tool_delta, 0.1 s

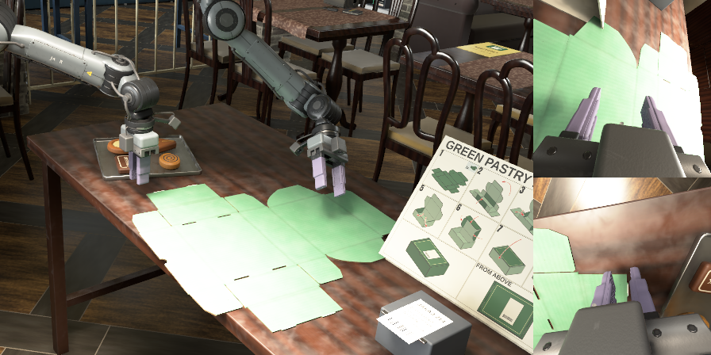R -247 705 1446, 0 100 0, -65 0 76, 23. L 211 670 1397, 9 63 -77, -76 -46 -46, 57. Base. Camera 1545, 4 43 90, 100 -9 0

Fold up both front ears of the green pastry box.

L500500500 B502500501
